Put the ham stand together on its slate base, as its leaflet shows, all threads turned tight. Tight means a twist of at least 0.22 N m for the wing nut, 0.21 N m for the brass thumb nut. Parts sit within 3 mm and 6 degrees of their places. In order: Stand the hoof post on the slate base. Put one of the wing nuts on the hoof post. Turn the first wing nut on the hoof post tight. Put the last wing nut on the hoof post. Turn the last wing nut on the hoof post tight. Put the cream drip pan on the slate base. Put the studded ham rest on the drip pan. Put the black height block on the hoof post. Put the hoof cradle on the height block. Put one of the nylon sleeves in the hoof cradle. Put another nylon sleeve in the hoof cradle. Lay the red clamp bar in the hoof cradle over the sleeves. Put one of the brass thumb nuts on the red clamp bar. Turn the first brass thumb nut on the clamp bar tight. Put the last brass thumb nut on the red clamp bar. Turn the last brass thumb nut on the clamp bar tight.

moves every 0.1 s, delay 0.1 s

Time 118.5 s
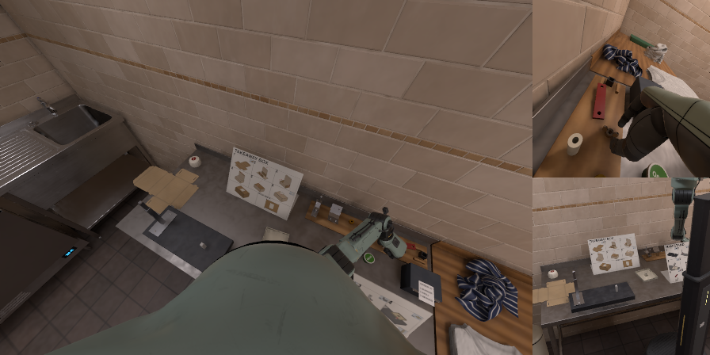C553 R650731313511599513576500435013t520533649i521579650m508552590r487549580e550648276 E506553

Rt500504500i500495500
Rt500504500i500495500
Rt499504500i500495500
Rt500504500i501495500
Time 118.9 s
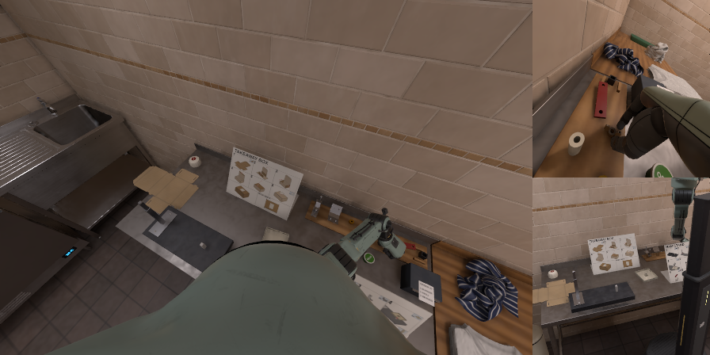C553 R650732313511598513576500435005t520538649i521573650m508552590r487549580e551647277 E506553

Rt500504500i501495500
Rt500504500i501495500
Rt500504500i501495500
Rt499504500i500495500
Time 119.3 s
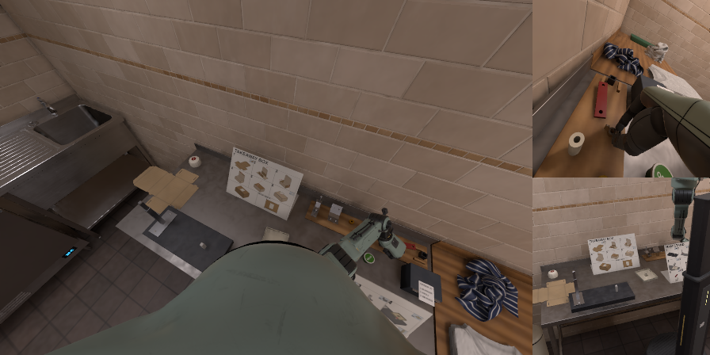C553 R650732313511598513576500435000t520542649i522567650m508552590r487549580e551647277 E506553

Rt500504500i500496500
Rt500501499i500498499
Rt501505498i501494497m500500498r500500499
Rt501509497i502490496m500499496r500500496
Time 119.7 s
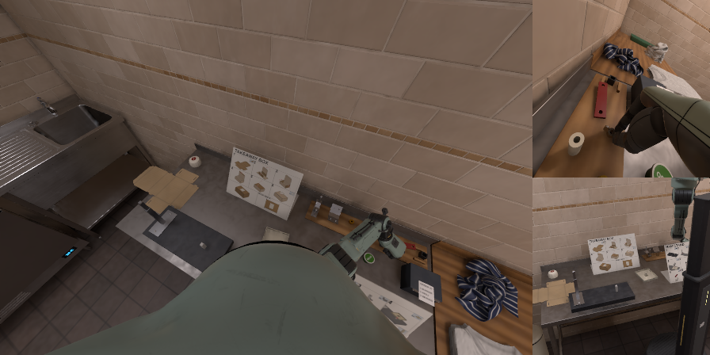C553 R650732313511598513576500435000t519544649i522563651m508552590r487549580e551647277 E506553

Rt502514496i502492497
R499498500i501494497m500500496r500500496
R499491500t502513496m500500496r500500497
R499482502500499500500m500500496r500500497
